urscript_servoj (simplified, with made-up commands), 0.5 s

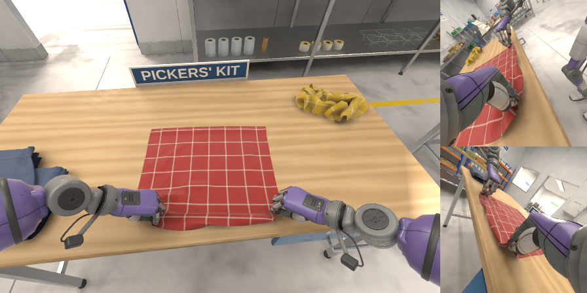R joints 7 67 -40 114 118 -6 -78, 320 -182 825, 24 29 -93, 59 71 37, 0, tips 15 45 124, 22 56 127, 5 44 122, -12 47 122. L joints 63 64 -88 111 89 -30 -49, 326 155 824, 1 -5 -100, -18 98 -5, 0, tips 11 -43 122, 22 -50 125, 3 -52 127, -12 -47 122. Torso joints 497. Base. Head -5 52. Camera 124 -6 1383, 61 -5 -79, -9 -100 0
right: servoj([0.1228, 1.1714, -0.6909, 1.9864, 2.0551, -0.1070, -1.3676])
right: rq_move(255)
right: set_thumb([0.015, 0.045, 0.124])
right: set_index([0.022, 0.056, 0.127])
right: set_middle([0.005, 0.044, 0.122])
right: set_ring([-0.012, 0.047, 0.122])
left: servoj([1.0971, 1.1173, -1.5312, 1.9327, 1.5611, -0.5280, -0.8530])
left: rq_move(255)
left: set_thumb([0.011, -0.043, 0.122])
left: set_index([0.022, -0.050, 0.125])
left: set_middle([0.003, -0.052, 0.127])
left: set_ring([-0.012, -0.047, 0.122])
set_torso([0.497])
set_base([0.000, 0.000, 0.0000])
set_head([-0.0859, 0.9079])

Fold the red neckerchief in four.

right: servoj([0.2082, 1.2092, -0.8048, 2.0015, 2.0289, -0.0614, -1.3090])
right: set_thumb([0.021, 0.081, 0.102])
right: set_index([0.019, 0.029, 0.113])
right: set_middle([0.005, 0.040, 0.118])
left: servoj([1.1083, 1.0918, -1.5335, 1.9081, 1.5880, -0.5868, -0.9377])
left: set_thumb([0.021, -0.077, 0.103])
left: set_index([0.019, -0.027, 0.113])
left: set_middle([0.005, -0.035, 0.118])
left: set_ring([-0.012, -0.048, 0.122])
set_head([-0.0888, 0.9065])
